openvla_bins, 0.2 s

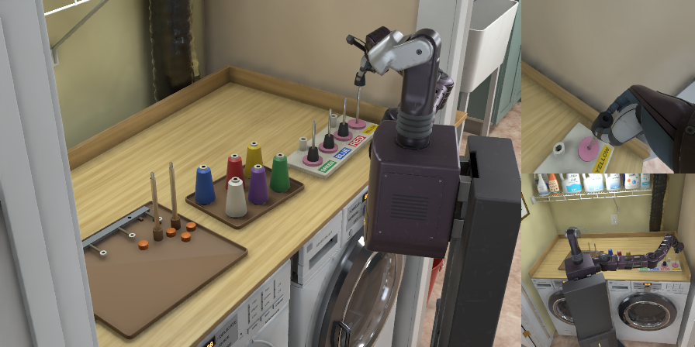R 302 -294 2154, -33 70 63, 44 -48 76, 13, tips 13 21 104, 13 55 105, 5 38 52, -9 35 47, -18 35 43. Base. Camera 1054, 0 -85 -52

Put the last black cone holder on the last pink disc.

128 129 129 128 128 128 0 128 128 128 128 128 128 128 128 128 128 128 128 128 128 128 128 128 128
